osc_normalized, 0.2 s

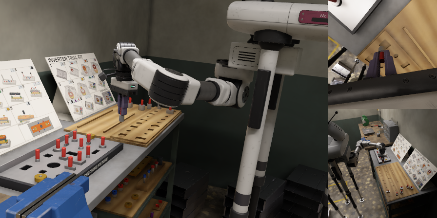R 607 129 976, 0 -1 -100, 93 -36 0, 11. Camera -30 1107 1294, 42 -87 -25, -89 -45 9

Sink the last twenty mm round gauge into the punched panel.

[-0.053, 0.294, -0.002, 0.000, 0.000, 0.000, 1.00]
